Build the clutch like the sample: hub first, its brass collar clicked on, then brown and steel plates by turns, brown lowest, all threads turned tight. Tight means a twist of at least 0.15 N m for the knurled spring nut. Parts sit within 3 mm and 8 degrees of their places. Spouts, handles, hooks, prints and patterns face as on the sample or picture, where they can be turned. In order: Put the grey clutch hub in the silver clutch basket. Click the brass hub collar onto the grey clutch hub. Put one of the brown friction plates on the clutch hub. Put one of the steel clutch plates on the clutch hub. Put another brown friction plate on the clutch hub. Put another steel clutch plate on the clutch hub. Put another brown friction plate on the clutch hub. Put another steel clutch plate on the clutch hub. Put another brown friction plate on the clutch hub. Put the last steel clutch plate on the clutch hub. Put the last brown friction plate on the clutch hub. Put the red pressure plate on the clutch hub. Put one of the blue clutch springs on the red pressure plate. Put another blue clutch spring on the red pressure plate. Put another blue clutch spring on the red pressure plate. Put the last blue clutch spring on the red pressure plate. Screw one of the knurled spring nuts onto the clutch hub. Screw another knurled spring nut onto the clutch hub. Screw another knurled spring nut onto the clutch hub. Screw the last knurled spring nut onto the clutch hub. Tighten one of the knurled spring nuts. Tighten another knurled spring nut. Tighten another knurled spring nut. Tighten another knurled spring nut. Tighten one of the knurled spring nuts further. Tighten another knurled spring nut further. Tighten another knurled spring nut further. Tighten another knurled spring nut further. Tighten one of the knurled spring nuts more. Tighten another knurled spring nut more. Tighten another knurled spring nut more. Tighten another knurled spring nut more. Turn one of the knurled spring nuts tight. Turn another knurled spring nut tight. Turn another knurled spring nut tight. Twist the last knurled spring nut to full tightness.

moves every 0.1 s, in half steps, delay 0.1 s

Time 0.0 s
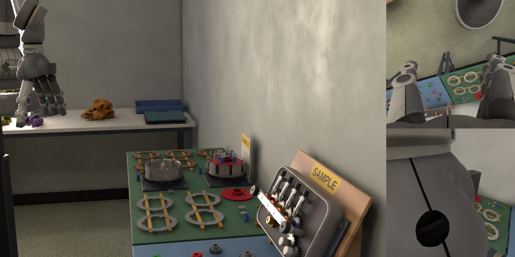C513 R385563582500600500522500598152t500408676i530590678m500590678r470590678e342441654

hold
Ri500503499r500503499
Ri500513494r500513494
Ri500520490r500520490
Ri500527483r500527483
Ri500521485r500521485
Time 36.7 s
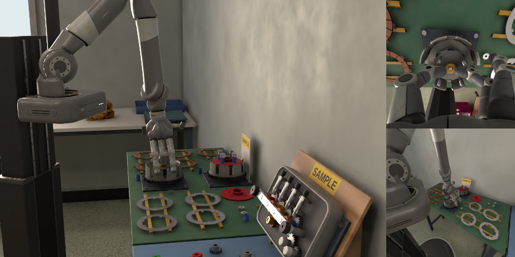C513 R470628670508600497516496401016t500479658i530595676m500518660r470594676e445462673

Rt500515491m500477486
R500492502t500514491m500478486
Rt500513492m500479487
Rt500512492m500480487
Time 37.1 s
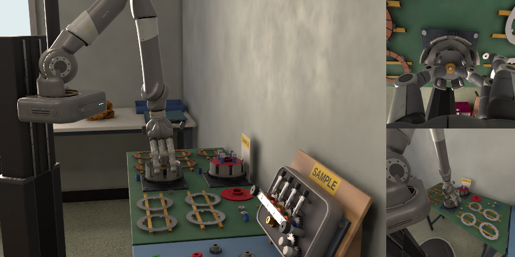C513 R470628670508600497516496401015t500479659i530595676m500518661r470594676e444462674

Rm500481488
Rt500511493m500482489
Rt500510493m500483489
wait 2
Rt500505497m500491495
Rt500500501m500499500
Rt500498500m500502500
Rt500497500m500503500
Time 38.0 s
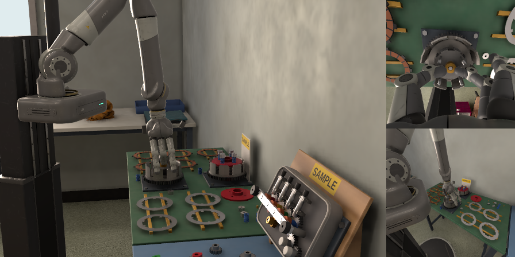C513 R470627670509600497516496401016t500479659i530595676m500518662r470594676e444462674

Rt500495499i500504498m500505499r500504498
Rt500495499i500515492m500505499r500515492
Rt500497499i500517491m500503499r500522488
Ri500520487m500501499r500520488
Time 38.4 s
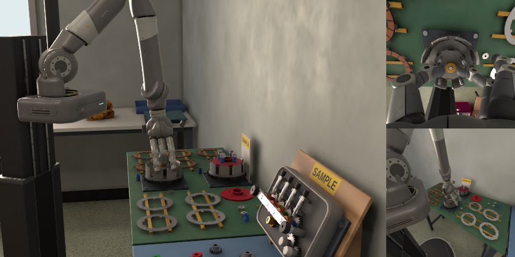C513 R470627671509600497516496401025t500475658i530604672m500523661r470603672e443461674

Ri500516489r500513491
Ri500511491r500509493
Ri500506495r500506495
Rr500504496
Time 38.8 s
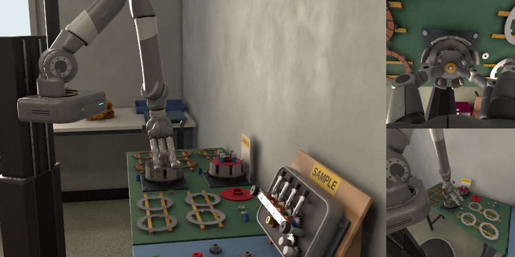C513 R470627670509600497516496401026t500474658i530622659m500524660r470622660e443461674

Rr500502498
Ri500505496
hold
R500496498500500502500i500503497
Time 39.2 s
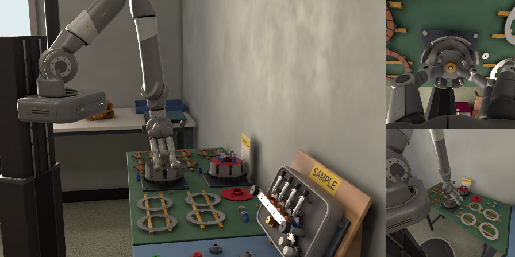C513 R470627670508600497516496401026t500474658i530623658m500524660r470624657e443461674

R500486498502500506500
R500472502502500506500
R502458500500500506500e448484554
R500452506501498508500t500492500m500508500e444484553
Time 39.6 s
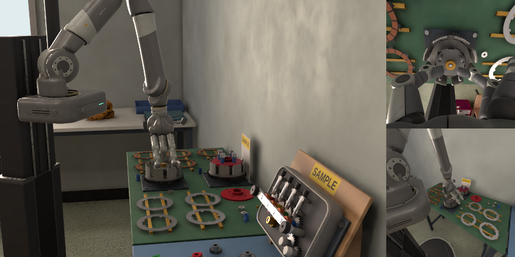C513 R470622670505600499516498401026t500474658i530625657m500524660r470624657e439460679

R502456520501494508500t500487505m500517509
R504468530500492506500t500483514m500518516
R507484542500490504500t500475517m500524515
R506498550500490502500t500472512m500527508
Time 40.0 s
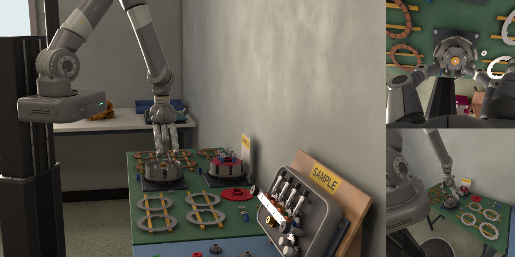C513 R471614675500600500520500402059t500460667i530625657m500542673r470625657e428456688

R506502552500490500500t500471506m500528503
R504504552500490500500t500469501m500528500
R506504550500490500500t500478500m500521500
R506504550500490500500t500486499
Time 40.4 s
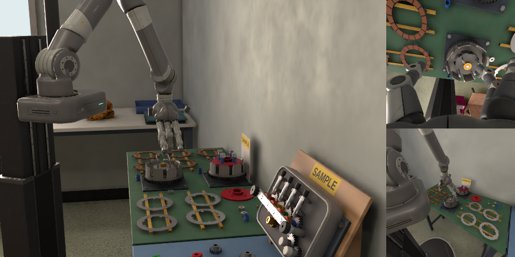C513 R472614687500600499528499404131t500423677i530625657m500577678r470625657e425458694

R506504552500490500500t500493499
R504504552500490500500
R506504552502492498500
R506502550502492500500
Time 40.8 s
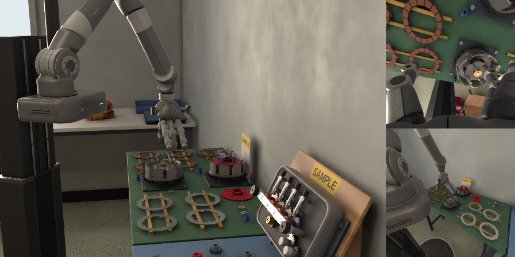C513 R473615698500600499535499406148t500414676i530625657m500585678r470625657e423461700

R506502550500490500500
R506504552500490500500
R504504552500490500500
R506504550502490500500
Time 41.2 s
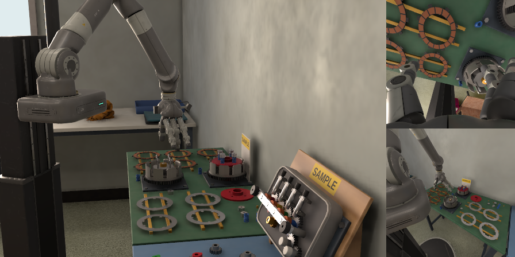C513 R475616710500600499542499409149t500413676i530625657m500585678r470625657e421464706

R506504550502490500500
R506502552500492500500
R506504552500492500500
R506504552500490500500
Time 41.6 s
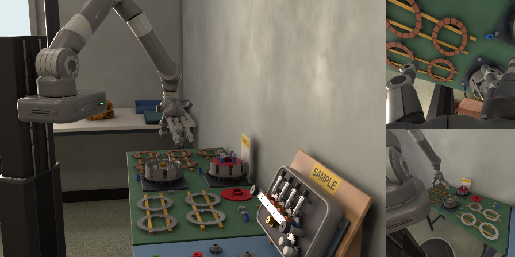C513 R476617721500600499548499412149t500413676i530625657m500585678r470625657e419467710

R506504550502490500500
R504504550502490500500
R506502550500490498500e490520523
R506502550500490498500e490522525
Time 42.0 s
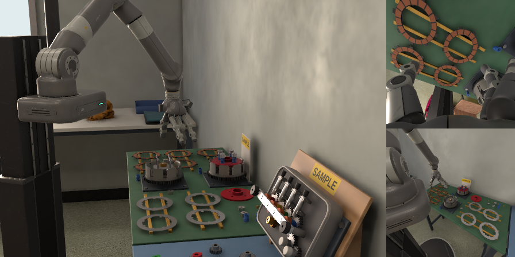C513 R477618733500600499555499416149t500413676i530625657m500585678r470625657e418471715

R506504552502490500500e494520521
R506504550502492500500e498520518
R506504550500492500500e499520516
R504504552500490500500e499522516
